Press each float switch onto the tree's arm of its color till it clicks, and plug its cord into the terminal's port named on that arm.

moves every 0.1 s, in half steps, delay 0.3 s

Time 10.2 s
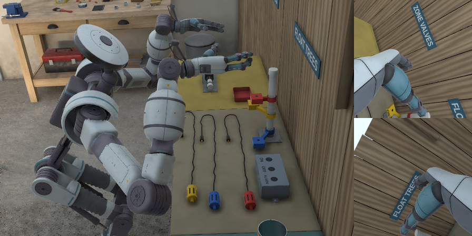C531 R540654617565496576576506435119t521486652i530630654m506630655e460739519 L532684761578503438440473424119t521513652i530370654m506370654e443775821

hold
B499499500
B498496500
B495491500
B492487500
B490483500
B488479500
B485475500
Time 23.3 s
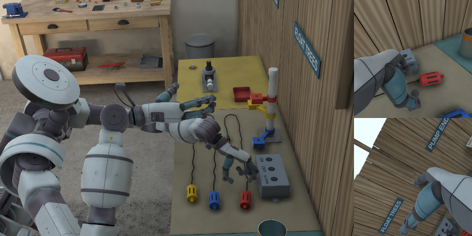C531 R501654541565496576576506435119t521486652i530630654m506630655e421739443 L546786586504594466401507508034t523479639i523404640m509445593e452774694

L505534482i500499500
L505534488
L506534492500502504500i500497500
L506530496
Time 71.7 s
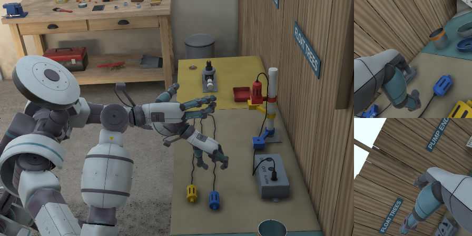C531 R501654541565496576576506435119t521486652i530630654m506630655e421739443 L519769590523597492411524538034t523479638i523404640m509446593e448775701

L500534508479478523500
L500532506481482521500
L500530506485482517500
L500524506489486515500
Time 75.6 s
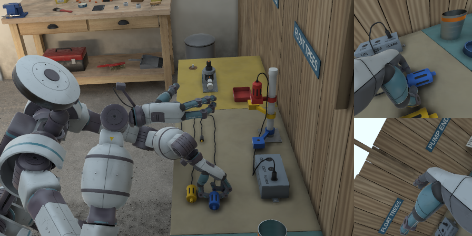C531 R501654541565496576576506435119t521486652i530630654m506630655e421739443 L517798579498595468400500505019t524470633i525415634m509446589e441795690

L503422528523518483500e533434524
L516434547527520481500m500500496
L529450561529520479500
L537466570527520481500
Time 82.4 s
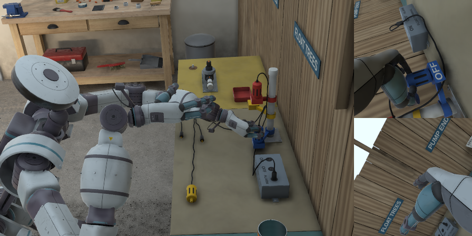C531 R501654541565496576576506435119t521486652i530630654m506630655e421739443 L578774663591531529468504595019t523469633i525415635m509444579e428759736

L500504502
hold
hold
L500498502
L500494500
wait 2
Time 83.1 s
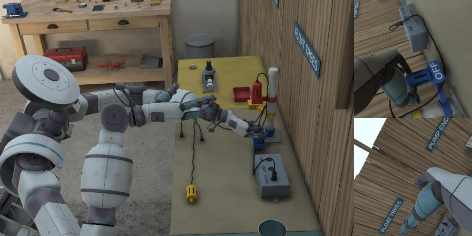C531 R501654541565496576576506435119t521486652i530630654m506630655e421739443 L578773663590531529468504595019t524469633i525415635m509444579e428758736

hold
L498496500t501484495i503517494
Lt499500500i500501500
L496496500t500501500i500500501
Li500500499
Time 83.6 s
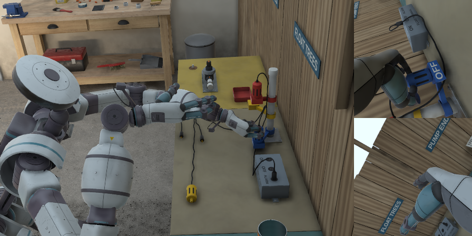C531 R501654541565496576576506435119t521486652i530630654m506630655e421739443 L578773663590531529468503595019t524469634i525415635m509444579e428758736

L496498500t500501499i500501499
L492498498i500500499
L476494493498498502500t499505499i499496499m500500501
L457490488496496504500t497509504i499492502m500501506
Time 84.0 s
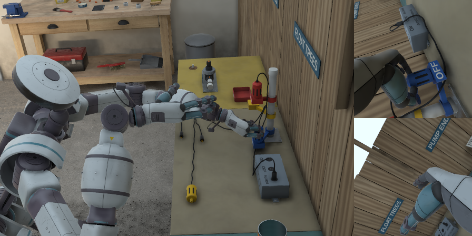C531 R501654541565496576576506435119t521486652i530630654m506630655e421739443 L577773663591531529468503595022t525471634i525413636m509444579e428758736

L431488485490494508500t498508506i498491505m500502509
L415488488483490513500t500503504i499495504m500502509
L422492502477484517500t500500502i499499502m500500507
L441498517475482519500t500499500i500501500m500499505
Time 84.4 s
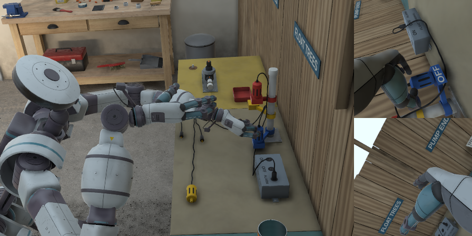C531 R501654541565496576576506435119t521486652i530630654m506630655e421739443 L568771661589535530466506594033t522479637i524405638m509446584e424760739

L457506526473482521500
L465508530473480521500t501500500
L469508531473480521500
L469506531473482519500e479492517
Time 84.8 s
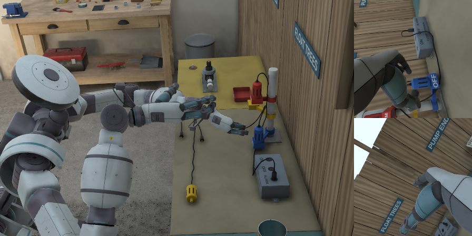C531 R501654541565496576576506435119t521486652i530630654m506630655e421739443 L554771663580551533454516587034t523479638i523404640m509446592e417762743

L467508532473482519500e477488519
L467510532473482521500
L468510534473482521500
L469508531473480521500
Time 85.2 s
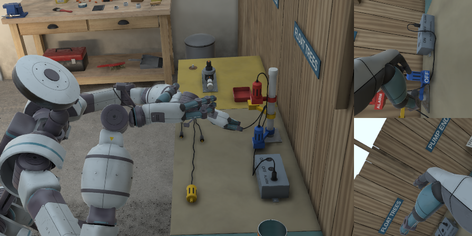C531 R501654541565496576576506435119t521486652i530630654m506630655e421739443 L547773670567568531440525576034t523479639i523404640m509445592e412761747

L469506531473480521500
L468508534475482521500
L468510534475482519500
L468510534473482519500
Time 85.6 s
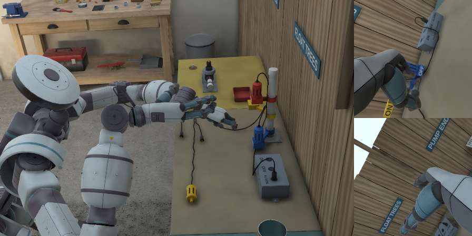C531 R501654541565496576576506435119t521486652i530630654m506630655e421739443 L540775676551583524426529561034t523479639i523404640m509445592e407759750

L470510533473482521500
L470510535473482521500
L470510535473482521500
L468510536473482521500
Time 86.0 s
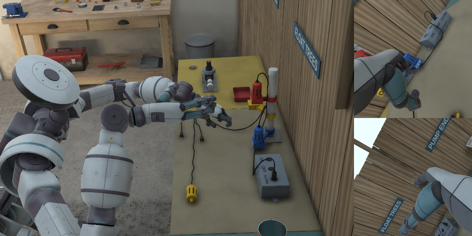C531 R501654541565496576576506435119t521486652i530630654m506630655e421739443 L531778683534593511414527543034t523479639i523404640m509445592e401758754

L468510534473482521500
L468512536475480519500
L468512536475480519500
L468512536473482521500
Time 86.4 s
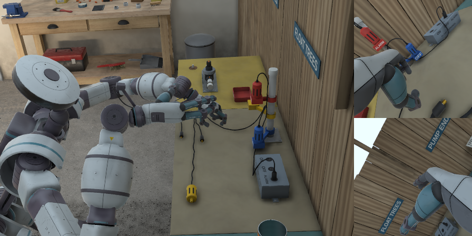C531 R501654541565496576576506435119t521486652i530630654m506630655e421739443 L525780689521598497406521528034t523479639i523404640m509445592e394755758

L468512536473482521500e465476518
L468512536473482519500
L469512531475484517500
L473512527479486517500
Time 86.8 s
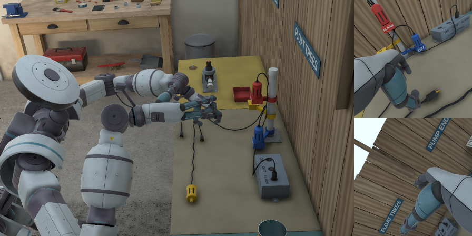C531 R501654541565496576576506435119t521486652i530630654m506630655e421739443 L516783696507597478401509510034t523479639i523404640m509445592e386752761

L479508523483488515500
L485506517486492511500
L492504510
L498500504498498502500
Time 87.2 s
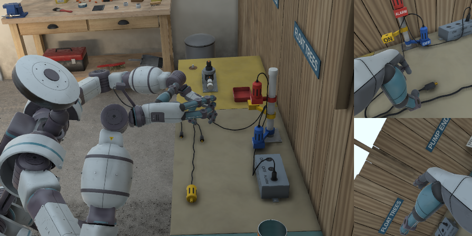C531 R501654541565496576576506435119t521486652i530630654m506630655e421739443 L511785701500594465400500500034t523479639i523404640m509445592e380748764

hold
hold
L499512486t500499497i500502497
L499524470t500495495i501505496
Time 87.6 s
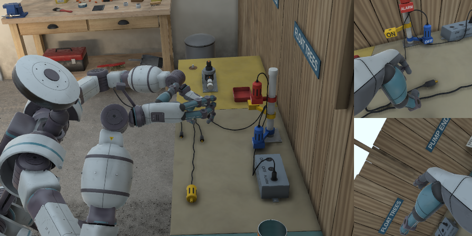C531 R501654541565496576576506435119t521486652i530630654m506630655e421739443 L510785702498593462400497498034t523479639i523404640m509445592e379748764

L500536454502502500500t500492495i501505496
L502542450t501496497i501504498
L500544454i501503499
L498542466i501505500
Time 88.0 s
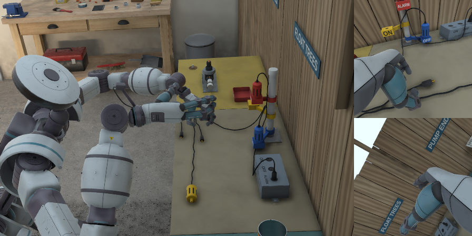C531 R501654541565496576576506435119t521486652i530630654m506630655e421739443 L510789697498593463400497498027t524474634i524409636m509445592e380750763

L499534478t500498500
L501528486t499500500i499500500
L502520492t500492499i500506498m500500499
L500516494t500499500i500501500m500500501
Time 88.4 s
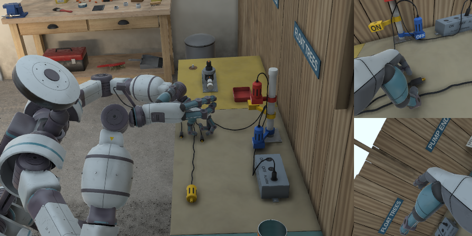C531 R501654541565496576576506435119t521486652i530630654m506630655e421739443 L510798689498593463400497499022t524472633i526414635m509445592e383755762

L500510498t500499500
L500504500t501494498i501507498m500500498
Lt500500501i500498501m499500500
hold
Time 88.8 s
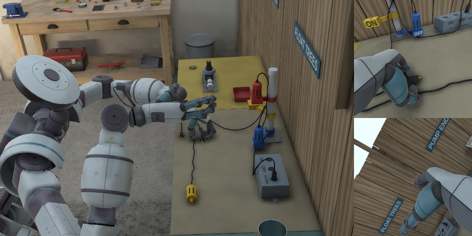C531 R501654541565496576576506435119t521486652i530630654m506630655e421739443 L510801688498593463400498499017t524469632i526417634m509445593e383757761

Lt499503502m500500501
Lt500500501i500500501
Lt500496501i500504501
hold
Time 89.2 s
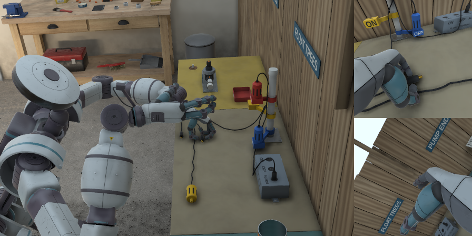C531 R501654541565496576576506435119t521486652i530630654m506630655e421739443 L510801688498593463400498499016t524467633i526417634m508445593e383757761

Lt500496500i500504500
Li500505500
Lt499497500
Li500504500
Lt499497500i500504500
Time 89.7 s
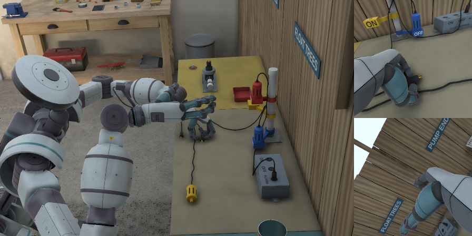C531 R501654541565496576576506435119t521486652i530630654m506630655e421739443 L510801688498593463400497499011t525464633i526421635m508445593e383757761

Lt499500500i500500501
Lt500495498i501505498m500500499
Lt501488495i502512494m500501496
Lt501483493i503516492
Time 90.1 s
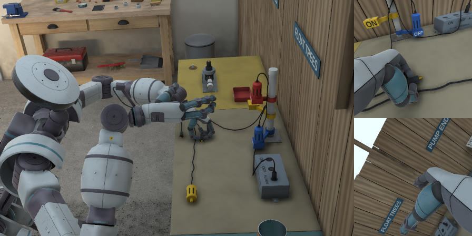C531 R501654541565496576576506435119t521486652i530630654m506630655e421739443 L510801688498593463400497499007t524462633i527425635m509445593e383756761

L500500500m500500496
L494478500504504496500m500500496
L490452498506510490500i503515493m500500496
L490422492509518484500t502488495i502512494m500500496e489466513
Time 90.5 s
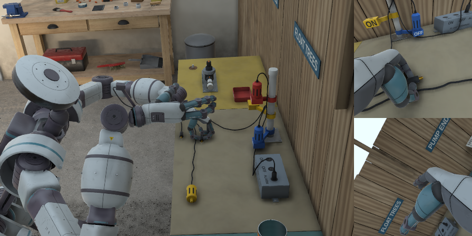C531 R501654541565496576576506435119t521486652i530630654m506630655e421739443 L510801688498593463400497498004t524461632i527427634m509446589e383757761

L495408482513522479500t502492497i502508496m500500496e498468508
L509418470515524475500t502493498i501507497m500500496
L524438457515526475500m500500496
L537462444515526475500t501492497i501508496m500499497
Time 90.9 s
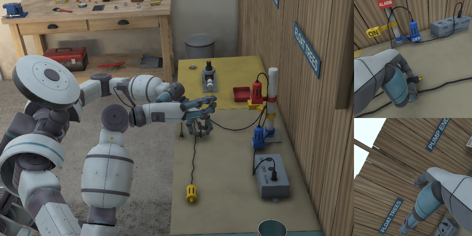C531 R501654541565496576576506435119t521486652i530630654m506630655e421739443 L508789687503595468400506508004t523460632i527427635m509446584e381751763

L545472440515526475500t501493497
L549478438513526475500t501492497m500499499
L549478438515524475500
L549478436515524475500t501490496i501510495
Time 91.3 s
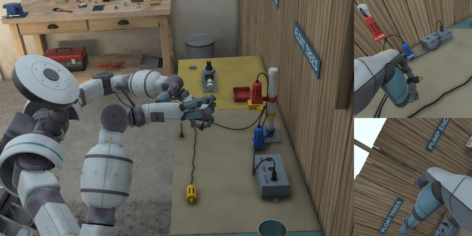C531 R501655541565496576576506435119t521486652i530630654m506630655e421739443 L516777676517596478407523530005t524461633i527427635m509445579e390755759

L549478438515526475500t501491497i501509496
L549476438515526473500t501492497i501508496e557512467
L547478438515524473500t502490496i502510495
L547478438515524473500t502489495i502511494
